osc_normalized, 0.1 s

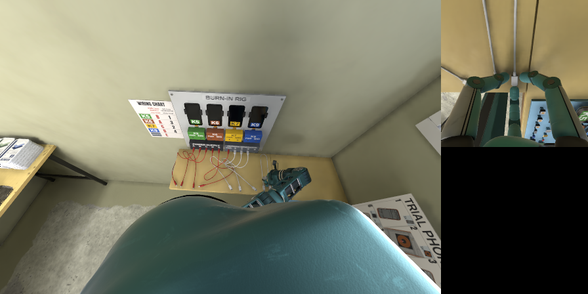R 178 -416 20, -5 3 -100, -89 -45 3, 23, tips 0 -20 152, 17 10 153, -17 10 153. Base. Head -30 57. Camera 91 -34 855, 47 -27 -84, -49 -87 0

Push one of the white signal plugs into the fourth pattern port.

[-0.009, 0.006, -0.007, 0.000, 0.000, 0.000, 0.69, 0.000, 0.000, 0.000, 0.000, 0.000, 0.000, 0.000, 0.000, 0.000, 0.000, 0.000, 0.000, 0.000, 0.000]
